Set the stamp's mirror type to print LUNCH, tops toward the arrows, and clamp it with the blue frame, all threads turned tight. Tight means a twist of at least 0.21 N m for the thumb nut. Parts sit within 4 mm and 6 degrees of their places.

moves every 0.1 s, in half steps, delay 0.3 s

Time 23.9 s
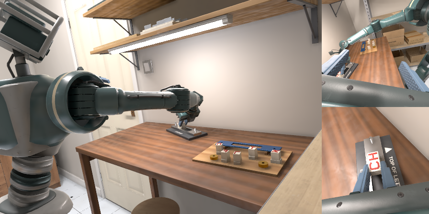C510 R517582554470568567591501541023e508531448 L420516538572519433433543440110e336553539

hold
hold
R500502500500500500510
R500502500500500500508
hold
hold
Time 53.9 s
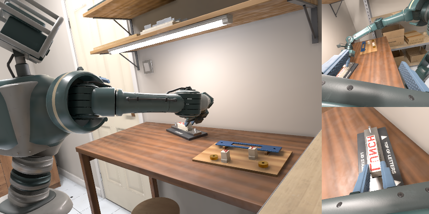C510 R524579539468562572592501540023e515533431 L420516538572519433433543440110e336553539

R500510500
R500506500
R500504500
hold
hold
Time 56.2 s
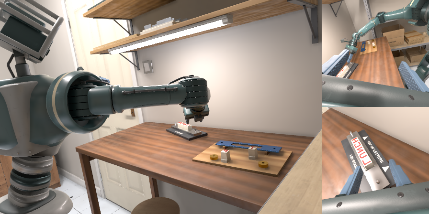C510 R532574530501562578600500498058e518520414 L420516538572519433433543440110e336553539

R527498467500542500500
R536498454500556500500
R547498434502574500500
R554494422502586498500
R554494418502588498500e502500510
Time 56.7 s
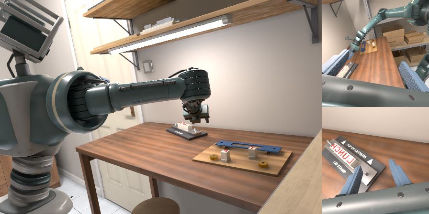C510 R538574520529562572593500462058e518519408 L420516538572519433433543440110e336553539

R550496416502588498500
R548496414500590498500
R542498414500588500500
R540498412500586500500
R540504408500586500500
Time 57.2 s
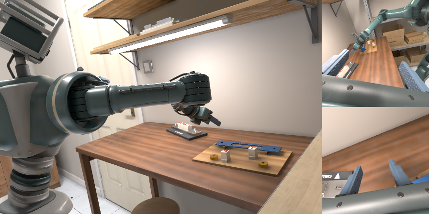C510 R552573499572562531540500408058e518521410 L420516538572519433433543440110e336553539

R538510406500584500500
R538516406500578500500e499502526
R534520409500568502500e499504518
R527518427500552500500
R518516449500536500500
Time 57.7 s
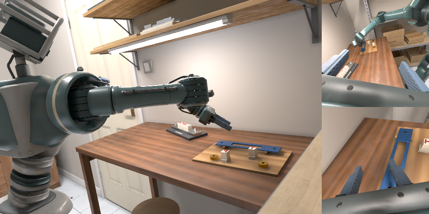C510 R562574475574562472464501407058e518523418 L420516538572519433433543440110e336554539

R511510470500520500500
hold
hold
hold
R504512498500500502500
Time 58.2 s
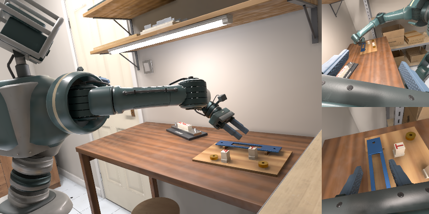C510 R568578460559562448433500426058e518525419 L420516538572519433433543440110e336553539

R508522496
R508532494
R506534496502500500500
R502532498
R500526500
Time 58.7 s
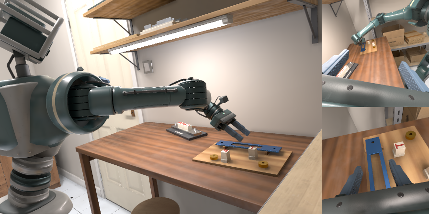C510 R569580460558562447433499426058e518525419 L420516538572519433433543440110e336553539

R500516500
hold
hold
R500498500500500502478
hold
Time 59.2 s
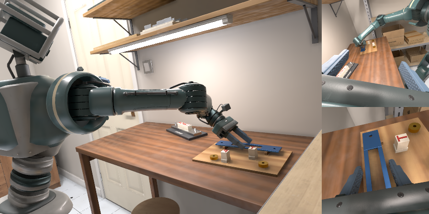C510 R569587459558563448433500426058e517528420 L420516538572519433433543440110e336553539

R500500500500500500500
hold
hold
hold
R500482500
